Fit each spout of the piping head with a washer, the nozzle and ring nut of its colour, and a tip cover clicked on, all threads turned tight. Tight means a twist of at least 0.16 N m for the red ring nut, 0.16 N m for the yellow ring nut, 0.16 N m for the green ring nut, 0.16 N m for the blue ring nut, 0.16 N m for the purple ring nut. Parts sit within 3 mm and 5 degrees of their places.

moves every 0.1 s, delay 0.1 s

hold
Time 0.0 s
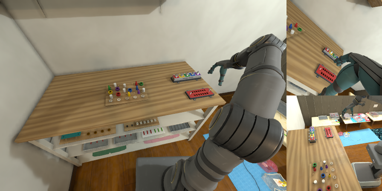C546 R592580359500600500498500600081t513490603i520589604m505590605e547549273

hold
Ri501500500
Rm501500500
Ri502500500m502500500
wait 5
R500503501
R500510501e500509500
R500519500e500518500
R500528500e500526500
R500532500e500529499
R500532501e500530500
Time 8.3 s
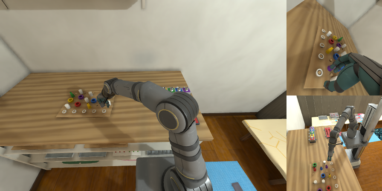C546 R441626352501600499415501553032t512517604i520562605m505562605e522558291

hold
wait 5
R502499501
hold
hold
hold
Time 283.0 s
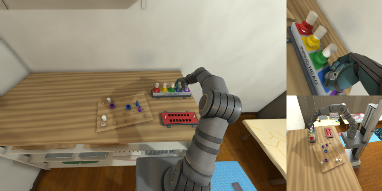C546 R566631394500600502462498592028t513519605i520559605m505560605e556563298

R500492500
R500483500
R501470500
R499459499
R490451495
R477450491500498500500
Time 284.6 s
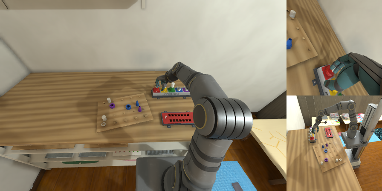C546 R526617378501600502449499586029t513518605i520560605m505560605e542551281

R434517474499492501500
R436516475499492501500
R442515478499494501500
R451513481499495500500
R464512486500496500500
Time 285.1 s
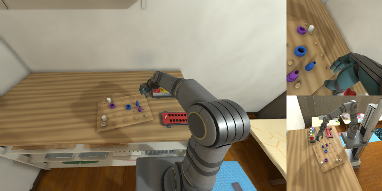C546 R501623369500600500440500580029t513518605i520560605m505560605e537550278

R476511491500497500500
R487508495
hold
hold
hold
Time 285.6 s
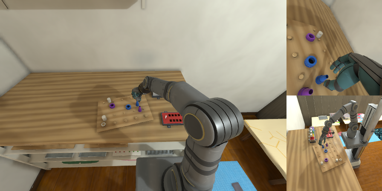C546 R490628365500600500438500578029t513518605i520560605m505560605e536551279

hold
R501507501
R501516501
R501525501
R500528500
R500526500
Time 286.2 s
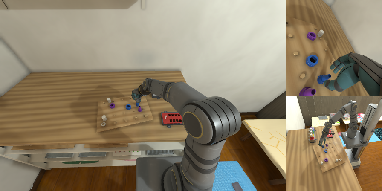C546 R490631365500600500437500578029t513518605i520560605m505560605e536551281

R500520500
R501513500
hold
hold
Rt500504500i500499500m501498500
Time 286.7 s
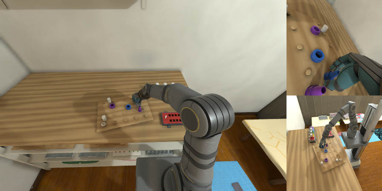C546 R490639365500600500437500578029t513518605i520560605m505560605e536553284

Rt500506500i500497500m501495500
hold
Rt500505500i500497500m500495500
Rt499504500i500497500m500495500
Rt499504500i500497500m500495500
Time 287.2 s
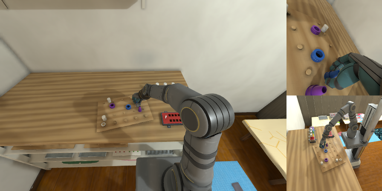C546 R490639365500600500437500578019t513524605i520557605m506555605e536553284

Rt499500500i500496501m499500500
hold
Ri500496500m500501499
Ri500494500
Ri500493500
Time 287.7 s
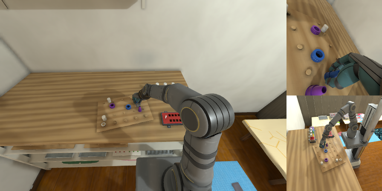C546 R490639365500600500438500578017t512524605i520553606m505555605e536553284

Rt501505499i500498499m500499500
Rt501510497i499498498m500497499
hold
Rt501508498i499497499m500497499
Rt501508498i499495499m499496499
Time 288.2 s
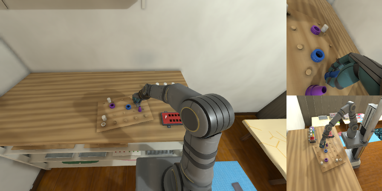C546 R490639365500600500438500578014t512526604i520551605m506554605e536553284

Rt501509498i499494498m499495498
hold
hold
R501492501
R501483501
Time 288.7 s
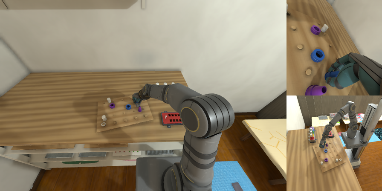C546 R490639365500600500438500578013t512526604i520550605m505554605e536553284

R504470502
R510461504
R526459510500502500500
R543461516500504500500
R557469522500506500500
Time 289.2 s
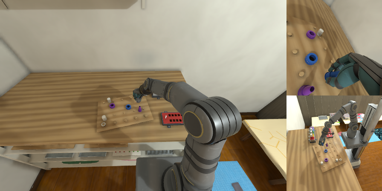C546 R493629366500600500438500578013t512526604i520550605m505554605e536551280

R565476524500506500500
R569481526501507500500
R571483526501507500500
R572485527501507500500
R571485527500507500500
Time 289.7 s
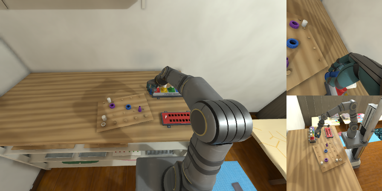C546 R516619375500600501444499583013t512526604i520550605m505554605e540551279

R571485527500507500500t501510497
R571485527501507500500t501512497m500495499
R571485526501507500500t501513496i499494498m500494498
R571487526501507500500t501514496
R569493525501507500500i498493498
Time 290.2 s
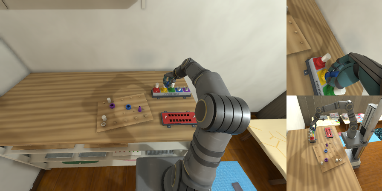C546 R543613385500600502452499588013t512527604i520550605m505554605e546554286

R565502524501507500500
R549516519501506500500m500493497
R532528512501505500500
R517530506501504500500
R507526502t502511496i499494498m500494498
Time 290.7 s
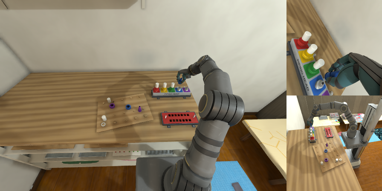C546 R566616393500600502460498592013t512527604i520550605m505554605e554561296

R503517501500502499500t501509497i499495498m500495498
R501509500
hold
hold
hold
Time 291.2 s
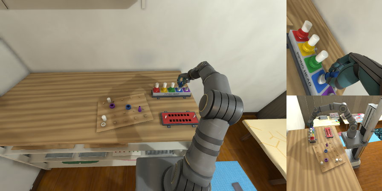C546 R567622394500600503462498592013t512526604i520550605m505553605e555562296

hold
R499501500
R499503500501500500500
R499505500
R500506500
R500507500
R500508500
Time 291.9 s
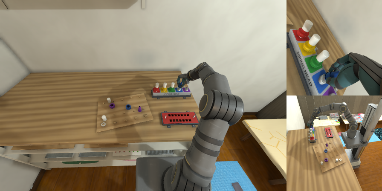C546 R567623394501600503462497592013t512526604i520550605m505553605e555561296

R500508501
R500507500
R500507500
R500507500
hold
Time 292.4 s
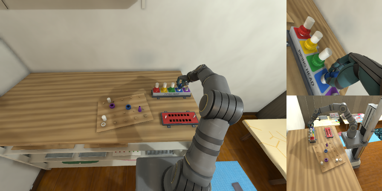C546 R566626394501600503462497592013t512526604i520550605m505553605e555562297

hold
R500500500t501511497
Rt501512497m500494498
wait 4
R500500500500499500500t501511497m500495498
Rt500505499i500498499m500498499
R500499500500498500500t500499500i500501500m500501500
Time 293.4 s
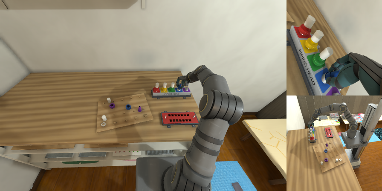C546 R566627394501600503462497592013t512526604i520550605m505553605e555562297

R500498501
R501491501t500499500i500501500m500501500
R500483500t500499500i500501500m500501500
R500470500t500497500i500503500m500503500
R496460498t501490500i500510500m500510500
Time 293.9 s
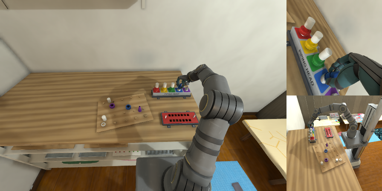C546 R566624394501600503460497592017t511524605i520553605m505556605e555562296

R482458493500499500500t501487500i500514500m500513500
R465464486499497500500m500509500
R448478480499496500500
R438493476499495500500
R433504474499495500500
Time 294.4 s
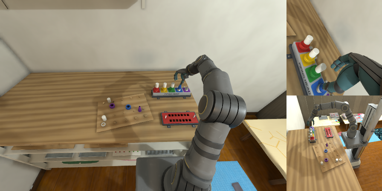C546 R558611391501600503458497591042t512512605i520566605m505567605e551558292

R432510474499494500500
R431513473499494500500
R431514474499494500500
R431514473499494500500
R432514474499494500500
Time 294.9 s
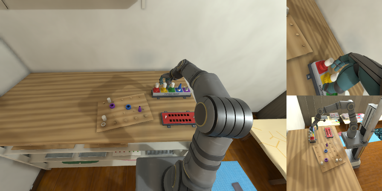C546 R532614381501600502452498588043t512511605i520567605m505567605e543552282

R432514473499494501500
R432514474499495501500
R431513474499495501500
R431513474499494500500
R432513474499494500500
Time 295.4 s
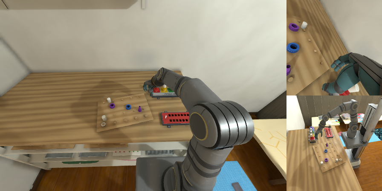C546 R506620371500600501446499584043t512511605i520567605m505567605e538550277

R435513475499494500500
R442512477499495501500
R451511481500496501500
R464511486500497501500
R475510490
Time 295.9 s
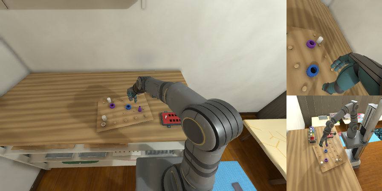C546 R482625362500600500440500580043t512511605i520567605m505567605e534550277

hold
R494504497500499500500
hold
R500500500
hold
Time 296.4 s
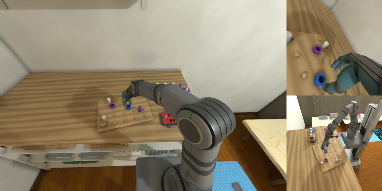C546 R476627359500600500438500579043t512511605i520567605m505567605e532551279

hold
hold
hold
R501499501
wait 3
R501509501
R501518501
R501528501
R501531500
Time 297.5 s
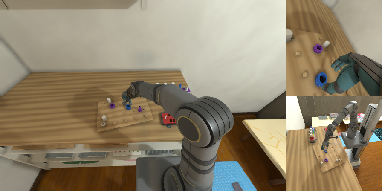C546 R476630360500600500438500579043t512511605i520567605m505567605e532551279

R501529500
R501523500
hold
R501507500
hold
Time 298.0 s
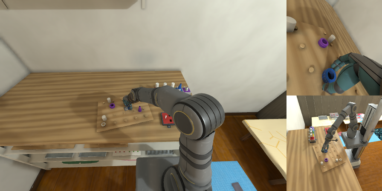C546 R476639360500600500438500579043t512511605i520567605m505567605e531553284

Rt500504500i500497500m500498500
Rt500506500i500495500m500495500
hold
Rt500505500i500495500m500495500
Rt500505500i500495500m500495500
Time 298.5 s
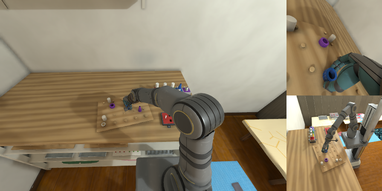C546 R476640360500600500438500579034t512516605i520562605m505563605e531553284

Rt500505500m500495500
Rt501500500i500501500m500495500
Rt500502499i500499500m501500500
Rt501511498i499495499m500497499
Rt501521494i499490498m500493497
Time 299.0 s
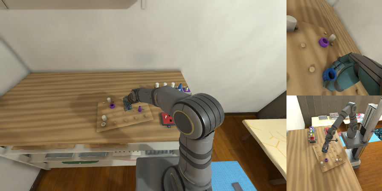C546 R476640360500600500438500579030t513517605i520561605m505559605e531553284

Rt501519495i499491498
Ri499490498m500491497
hold
hold
R500491500
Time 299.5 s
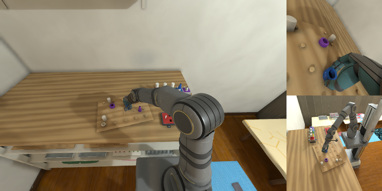C546 R476640360500600500438500579027t512520604i520560605m505559605e531553284

R501482501
R506470503
R515462506500499500500
R532461512500497500500
R549465519499496500500
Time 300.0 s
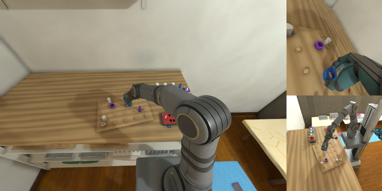C546 R478631360500600500438500579027t512520604i520560605m506559605e532552281

R562473524499494500500
R569478527500493500500
R571483527500493500500
R573485528500493500500
R573485528500493500500t503519495i499489498m499490497
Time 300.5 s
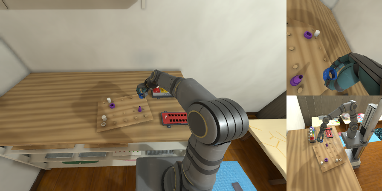C546 R501622369500600500432500574027t512520604i520560605m506559605e538551279

R574485528500493500500t503521494i499488497m499489496
R574485528500493500500t503524492i498487496m499488495
R574486528500493500500m500489496
R574486528500493500500
R573486528500493500500
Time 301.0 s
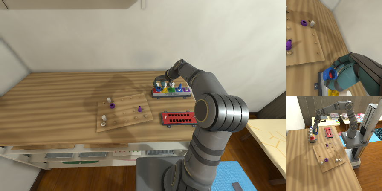C546 R529616380500600500426500567026t513520604i520559605m505558605e546554287

R573485528500494500500
R573487528500494500500
R572492527500494500500
R568501525500494500500
R552516519501494500500
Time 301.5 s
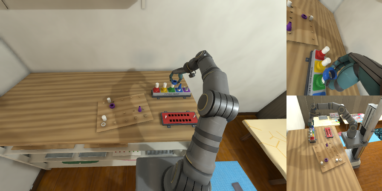C546 R556611390500600499420500560026t513520604i520559605m505558605e557566300

R534528512501495500500
R517530506501496500500
R508526503
R503517501
hold
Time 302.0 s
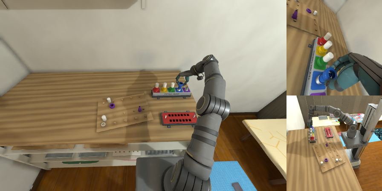C546 R568620394499600500417500555026t513520604i520559605m505558605e564579309

hold
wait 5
R499499500
hold
hold
R500500500
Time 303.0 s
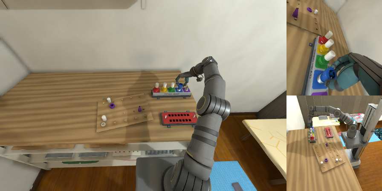C546 R567622394500600500417500555026t513520604i520559605m505558605e564579309

R500502501
R500503501
R500505501t501523493i499487497
R500506500
R500508500
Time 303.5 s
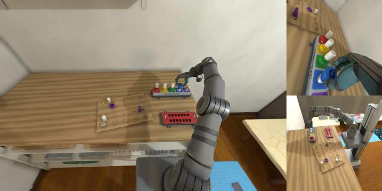C546 R567623394500600500417500555026t512520604i520559605m505558605e564579309

R500508500
R500507500
R500506500
R500504500t503524492
R500503500
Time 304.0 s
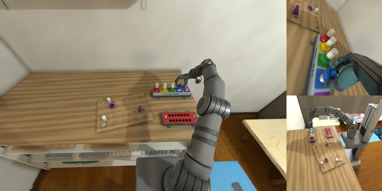C546 R567626394500600500417500555026t511520604i521559605m505558605e564579309

R500502500
R500503500
R500504500
R500505500
R500505500
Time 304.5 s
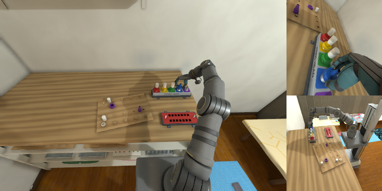C546 R567627394500600500417500555026t511520604i521559605m505558605e564579309

R500505500t504524493
R500505500
hold
R500500500
hold
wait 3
